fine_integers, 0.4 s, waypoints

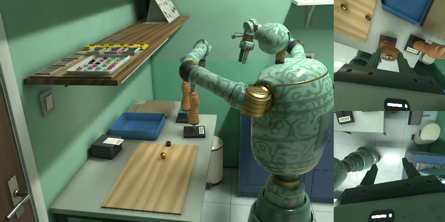R 481 -434 322, 11 23 -97, 70 -71 -9, 70. L 526 23 280, 21 16 -97, 60 -80 0, 45. Base. Camera -478 1397 843, 61 -70 -38, -77 -64 -5
48088,-43441,32206,-27418,-11039,-2885,6954,52640,2345,28016,-28822,-9512,-3809,4511,0,0,0

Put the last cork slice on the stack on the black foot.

48079,-43451,32206,-27421,-11041,-2886,6954,52674,2362,26665,-28820,-9522,-3808,5811,-7,-5,0
